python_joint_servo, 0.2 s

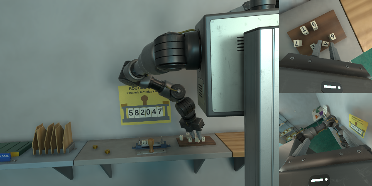R joints 143 37 -107 138 -2 -2 -38, 320 37 589, 7 95 -29, 98 -13 -18, 110. L joints 79 32 -115 109 -36 -35 -63, 523 137 46, 41 -29 -87, -57 -82 0, 27. Torso joints 838. Base. Camera -656 280 451, 98 12 -13, 11 -99 -7
right.servo_j([2.489, 0.641, -1.875, 2.412, -0.027, -0.033, -0.655])
right.gripper.move(0.110)
left.servo_j([1.386, 0.563, -2.005, 1.910, -0.620, -0.617, -1.103])
left.gripper.move(0.027)
torso.move(0.838)
base.move(0.000, 0.000, 0.000)

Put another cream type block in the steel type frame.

left.servo_j([1.385, 0.563, -2.005, 1.909, -0.619, -0.617, -1.105])
left.gripper.move(0.014)
